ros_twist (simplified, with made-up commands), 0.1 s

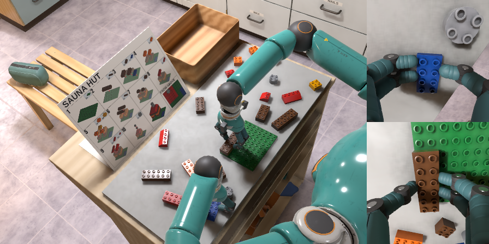R 460 30 905, 0 0 -100, -100 -2 0, 25, tips 0 -22 144, 12 21 146, -12 21 146. L 377 246 873, 0 0 -100, -95 -31 0, 26, tips 0 23 129, 12 -20 130, -12 -20 131. Base. Camera 46 583 1951, 45 -40 -80, -77 -63 -13

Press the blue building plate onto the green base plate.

right_twist: {linear: {x: -0.001, y: 0.000, z: -0.050}, angular: {x: 0.02, y: 0.07, z: 0.00}}
right_gripper: {position: 0.011}
right_thumb: {thumb_x: 0.000, thumb_y: 0.000, thumb_z: 0.000}
right_index: {index_x: 0.000, index_y: 0.000, index_z: 0.000}
right_middle: {middle_x: 0.000, middle_y: 0.000, middle_z: 0.000}
left_twist: {linear: {x: 0.000, y: 0.000, z: 0.000}, angular: {x: 0.00, y: 0.00, z: 0.00}}
left_gripper: {position: 0.012}
left_thumb: {thumb_x: 0.000, thumb_y: 0.000, thumb_z: 0.000}
left_index: {index_x: 0.000, index_y: 0.000, index_z: 0.000}
left_middle: {middle_x: 0.000, middle_y: 0.000, middle_z: 0.000}
cmd_vel: {linear: {x: 0.000, y: 0.000}, angular: {z: 0.00}}
